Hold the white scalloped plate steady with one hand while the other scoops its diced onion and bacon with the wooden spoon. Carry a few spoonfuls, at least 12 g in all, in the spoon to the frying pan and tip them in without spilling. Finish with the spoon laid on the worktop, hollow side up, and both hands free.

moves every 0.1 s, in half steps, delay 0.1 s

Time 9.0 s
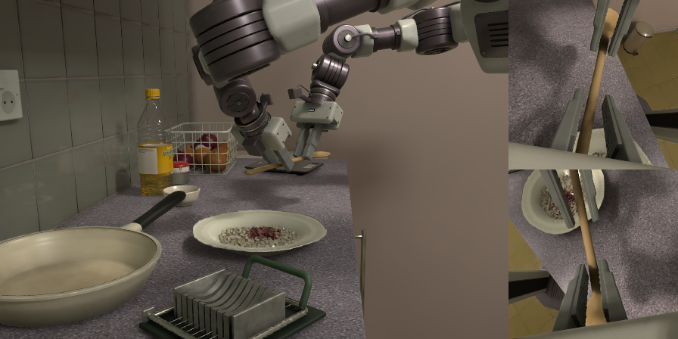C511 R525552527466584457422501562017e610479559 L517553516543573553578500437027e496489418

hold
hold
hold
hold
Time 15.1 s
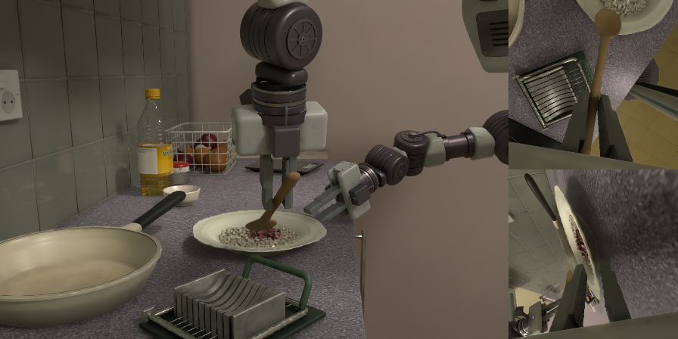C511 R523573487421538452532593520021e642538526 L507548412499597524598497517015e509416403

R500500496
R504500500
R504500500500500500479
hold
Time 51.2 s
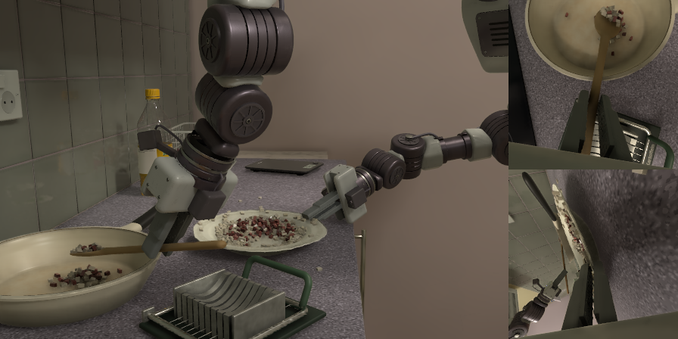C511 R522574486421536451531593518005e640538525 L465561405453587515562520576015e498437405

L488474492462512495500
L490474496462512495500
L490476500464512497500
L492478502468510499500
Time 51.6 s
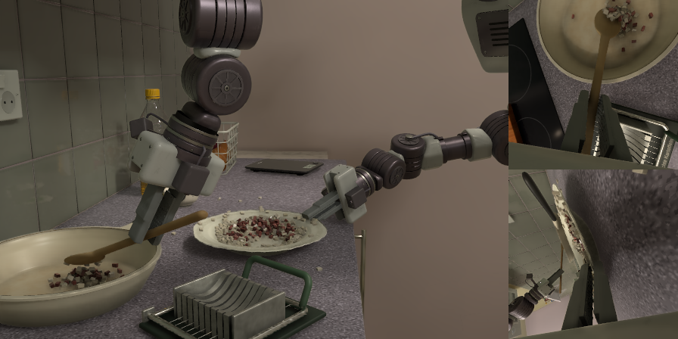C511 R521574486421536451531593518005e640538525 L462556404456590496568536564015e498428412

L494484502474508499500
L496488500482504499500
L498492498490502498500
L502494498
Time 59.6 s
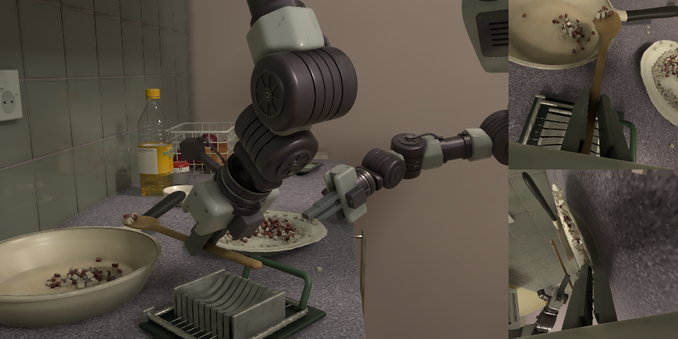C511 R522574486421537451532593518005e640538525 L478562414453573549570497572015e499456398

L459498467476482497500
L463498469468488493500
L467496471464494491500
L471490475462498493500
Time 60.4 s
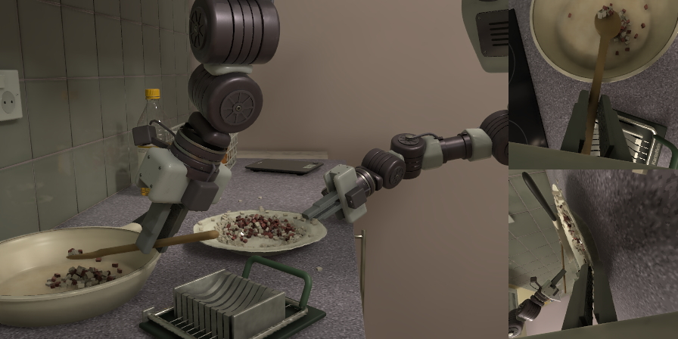C511 R521574486421536451531593518005e640538525 L464559404454588509563526573015e498435408

L488474496460512497500
L490476498464512497500
L492478500468510497500e492484544
L494482500474508497500
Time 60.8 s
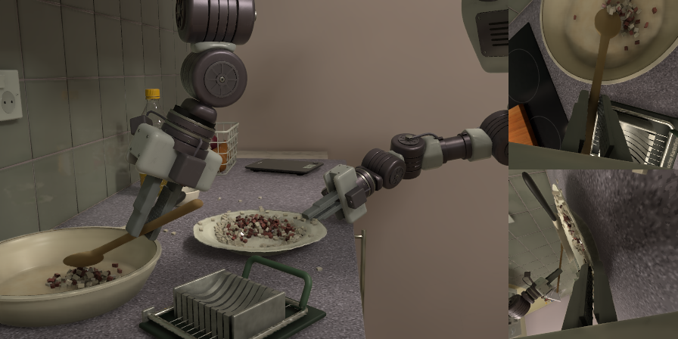C511 R521574486421536451531593518005e640538525 L461555404456589489570541559015e497427415

L496488502482506499500
L498492500490504498500
hold
L502496498498500500500
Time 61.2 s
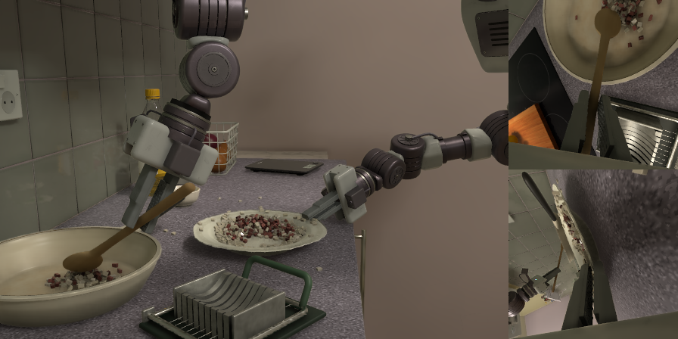C511 R521574486421536451531593518005e640538525 L460553404457588481572546551015e496425421

L504498500
hold
hold
hold
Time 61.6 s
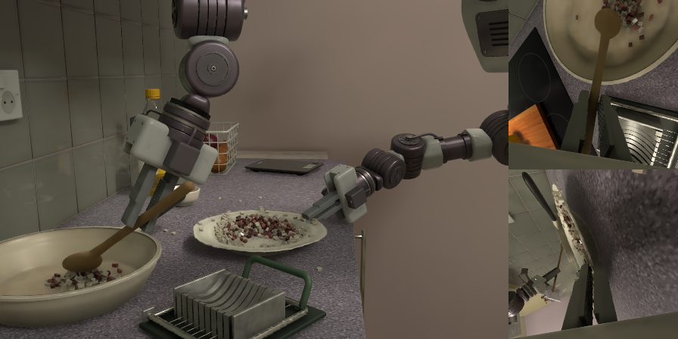C511 R522574486421536451532593518005e640538525 L460553405457588480572547551015e496425422

hold
R504500500504500500515 L506492502504500500500
L510486506510502500500
L516474513520502499500
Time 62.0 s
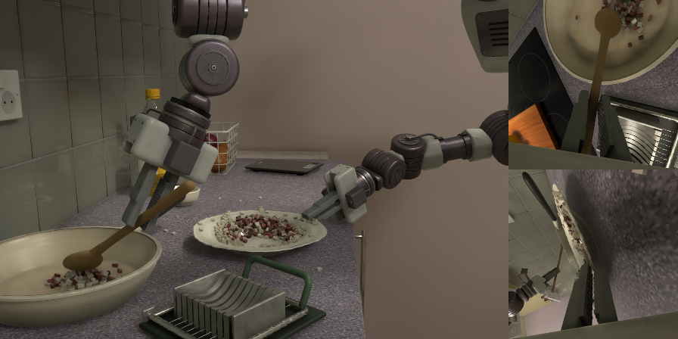C511 R522574486421537451531593519008e640538525 L460552405457589482573546551015e496425422

L523464521528502499500
R510494504 L529458535534502499500
R520490509 L536464549536504499500
R531484517 L542476567532506497500
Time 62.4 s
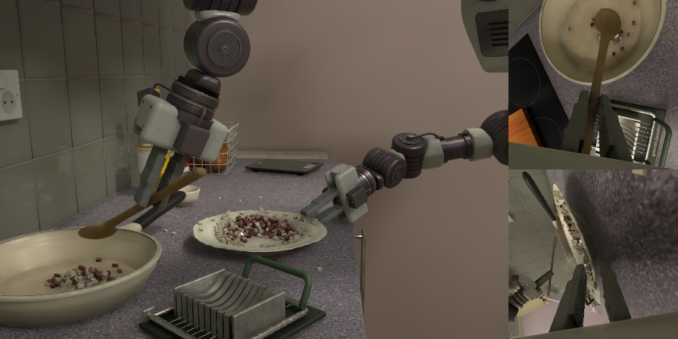C511 R522574487421537452532593520021e641538525 L464546410458591499574535558015e501418418

R539478523 L547490580528508495500
R545464530 L549500588524510495500
R551450540 L549504590524510495500
R558438546502500500500e549492540 L551506590522510495500e494516492
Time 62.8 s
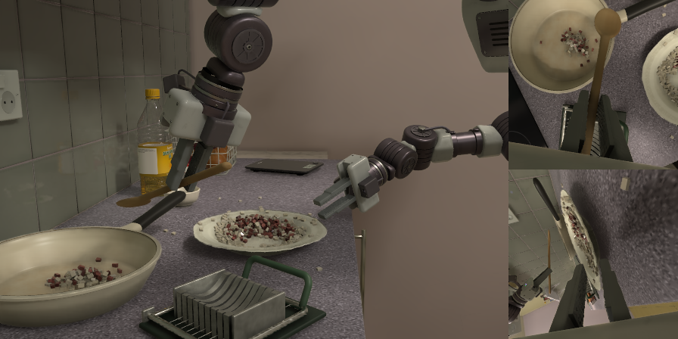C511 R530569492421538452532593520021e648539529 L473544426461590518578522559015e503416414

R564438554508500500500e552486546 L551506590522510493500
R572446562516498499500e556478554 L551506592522510493500
R578458569524498499500 L549504592522510495500
R583466575528498497500 L549506594520510495500
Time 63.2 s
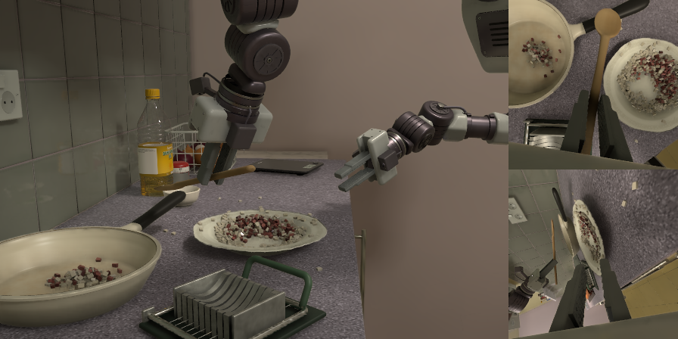C511 R543558503421542455532591527021e659536538 L482546444467588534582509556015e502419412

R583472575532498497540 L549508592518510495500
R581474579534498499540 L547508594516512495500
R583474579534498499540 L547508594514512498500
R585474579534498497540 L547508596512514498500
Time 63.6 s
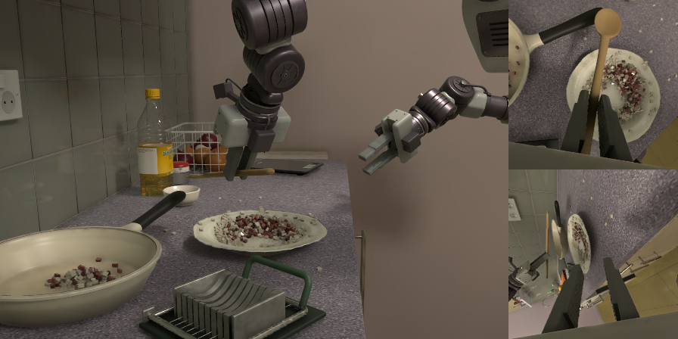C511 R559552518422552465533582546034e673528550 L491548463472584546586501550015e500427409

R583472579534498497540 L549510594510514498500
R583474579534498497540 L547510596508514498500
R583472579534498497540 L545510596506514500500
R583472579532498497538 L545510594504516500500
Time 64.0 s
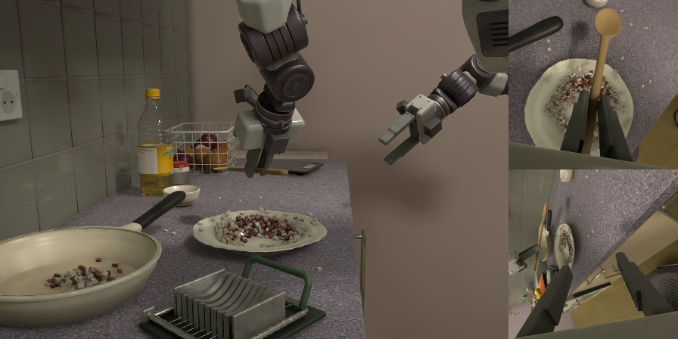C511 R575547534424560477535569564070e687518558 L500550482478582553591497542015e496440408

R583470579532498499500 L545510594504516500500
R583472579532498499500 L541508593502514500500
R583472577534498499500 L539508595502514502500
R575474571530498497500 L539508597502516502500
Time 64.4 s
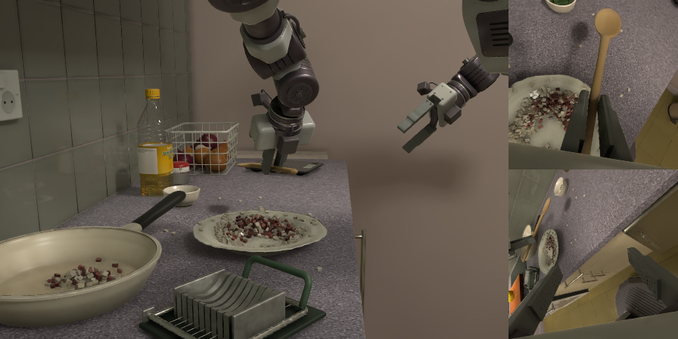C511 R591542550425565490535552578104e703506561 L508552501484580557594496533015e496467404

R562478560526498497500 L543512599502516502500
R544484545518498499500 L543512601500516502500
R529490527512500500500 L543512599500516500500
R514494512 L541510599500518500500
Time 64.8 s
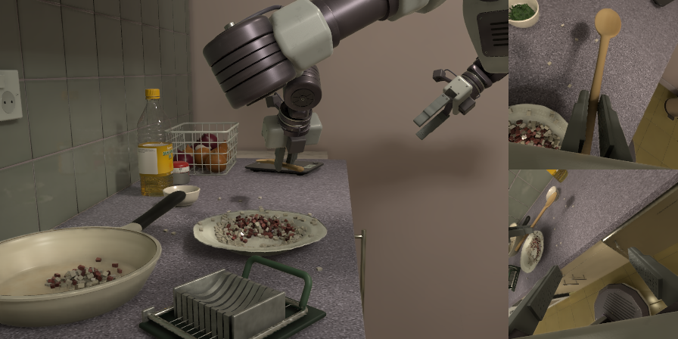C511 R602538561425567500534538586104e715496560 L516555521489579560597497522015e499498419

L541512597502516500500
R502498496 L541516597502514502500
L543522597502512502500
L543528593502510502500
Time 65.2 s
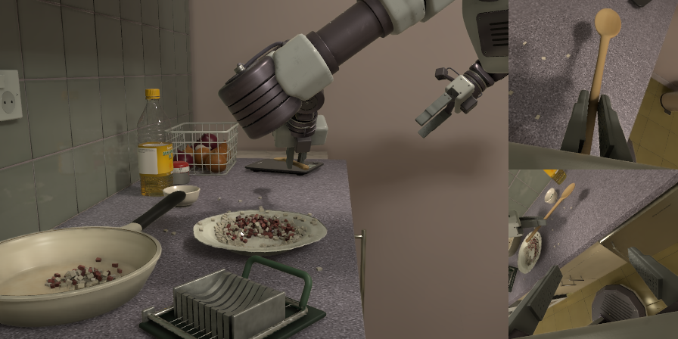C511 R603537562426567501535537586104e717494559 L524558541496579561599497512015e503510439

L543534589502506500500
L541540577
L536542565
L526532543
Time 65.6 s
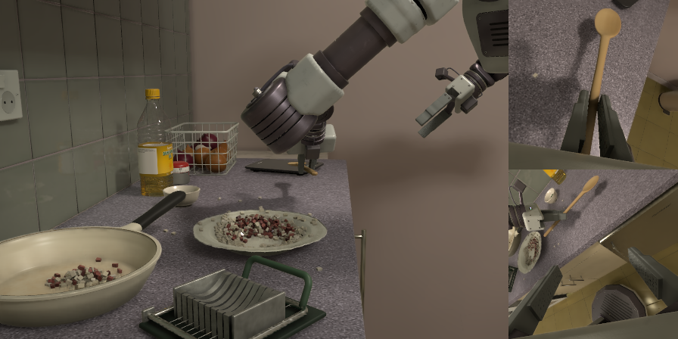C511 R603537562426567501535537586104e717494559 L532565559498579561600497507015e511518456

L517520525
L506508510502500500500
hold
hold
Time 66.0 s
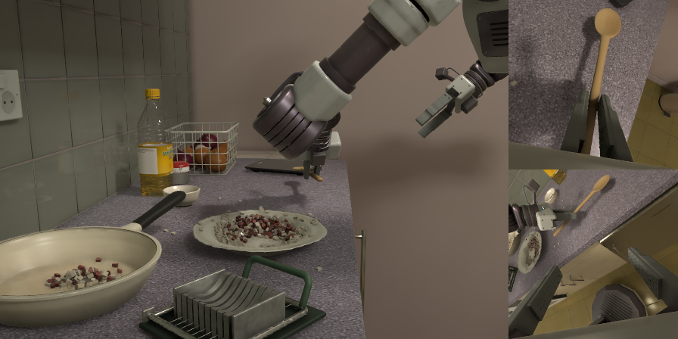C511 R603537562426567501534537586104e717494559 L536569564498579562600497507015e515522461

hold
hold
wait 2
R498498496 L498498496
hold
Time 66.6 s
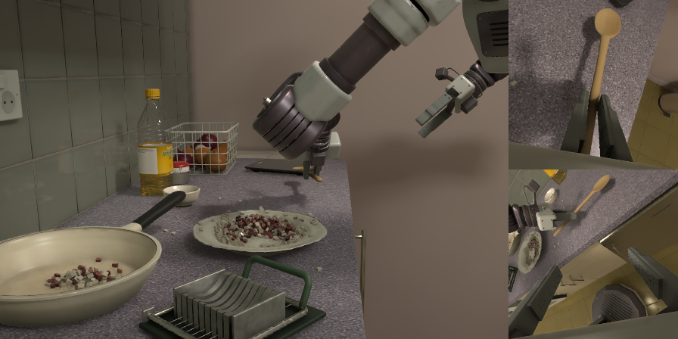C511 R603537562426567501535537586104e717494559 L535569564498579562600497507015e515522460

hold
hold
L500506498
L500514498502500502500
L500528498504500504500
